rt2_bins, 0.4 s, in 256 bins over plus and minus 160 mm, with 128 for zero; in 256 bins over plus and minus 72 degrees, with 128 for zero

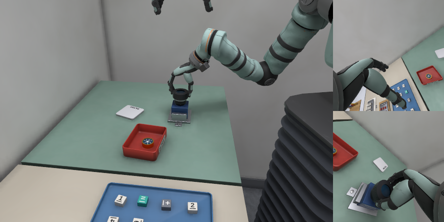R 411 -328 98, 0 1 -100, 83 -55 0, 46, tips 14 8 105, 18 68 105, 3 66 105. L 461 -72 397, 0 0 -100, -100 0 0, 81, tips 13 10 103, 18 -89 104, 3 -90 105. Base. Camera 558 409 448, -11 -86 -49, -99 13 0

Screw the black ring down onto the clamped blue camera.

0 129 129 129 127 129 119 156 127 128 128 128 127 127 128 128 128 128 129 128 128 128 128 0 128 128 128 128 128 128 128 128 128 128 128 128
